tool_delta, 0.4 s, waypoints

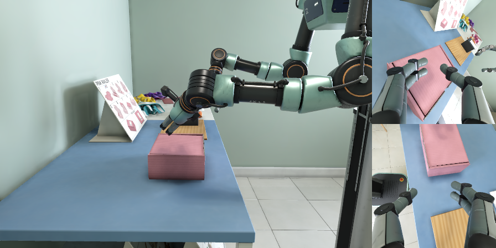R 82 206 1109, -25 79 -56, -97 -17 20, 67, tips 0 -43 145, 12 41 147, -12 41 146. L -40 204 832, -33 53 78, 60 -52 61, 24, tips 0 21 145, 12 -20 147, -12 -20 146. Base. Camera 373, 0 24 97, 100 0 0

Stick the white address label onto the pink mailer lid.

R425513432487483490471t500513500i500481500m500481500 L500500500500500500499t500500500i500500500m500500500 B500500500
